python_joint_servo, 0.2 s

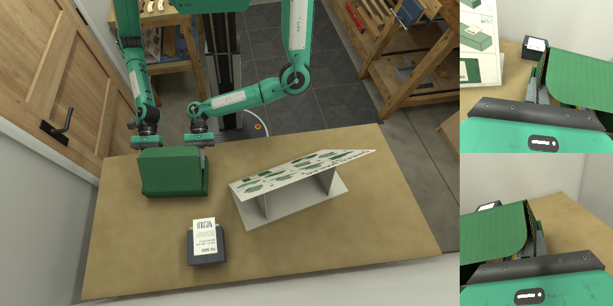R joints -12 21 -16 101 -39 -22 61, 558 -278 100, 94 -1 -33, -2 -100 -3, 2. L joints 37 6 -95 81 -34 -83 106, 554 -69 99, 94 5 -34, 7 -100 4, 2. Torso joints 925. Base. Camera 907 90 876, -46 -6 -89, -1 100 -6
right.servo_j([-0.214, 0.366, -0.277, 1.764, -0.675, -0.389, 1.068])
right.gripper.move(0.002)
left.servo_j([0.647, 0.103, -1.666, 1.407, -0.590, -1.450, 1.859])
left.gripper.move(0.002)
torso.move(0.925)
base.move(0.000, 0.000, 0.000)

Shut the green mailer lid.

right.servo_j([-0.208, 0.379, -0.291, 1.764, -0.656, -0.407, 1.061])
right.gripper.move(0.000)
left.servo_j([0.648, 0.103, -1.666, 1.407, -0.587, -1.448, 1.857])
left.gripper.move(0.000)
